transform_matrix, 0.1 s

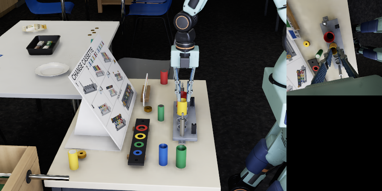R 370 -110 899, -1 0 -100, -100 1 1, 21. Base. Camera 408 1173 1548, 8 -89 -45, -100 -8 -2
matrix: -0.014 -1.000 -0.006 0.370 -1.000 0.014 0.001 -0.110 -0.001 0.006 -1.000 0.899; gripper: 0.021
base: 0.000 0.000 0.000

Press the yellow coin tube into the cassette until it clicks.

matrix: -0.014 -1.000 -0.005 0.373 -1.000 0.014 0.001 -0.110 -0.001 0.005 -1.000 0.897; gripper: 0.020
